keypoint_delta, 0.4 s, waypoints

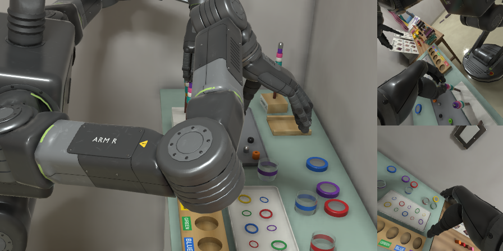R 165 529 987, 0 100 0, 100 0 7, 96, tips 15 -12 123, 21 106 124, 4 106 125, -13 107 122, -28 104 102. L 33 619 1367, 0 100 0, 8 0 100, 7, tips 17 -35 124, 24 -56 125, 6 -59 125, -10 -40 59, -21 -39 54. Base. Camera 1584, 2 48 88, 100 -4 0

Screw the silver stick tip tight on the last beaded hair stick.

R500500500500500500500499500 L500500499480500505518500497t499504500i500495500m500495500r500500502l500500502 B500500500
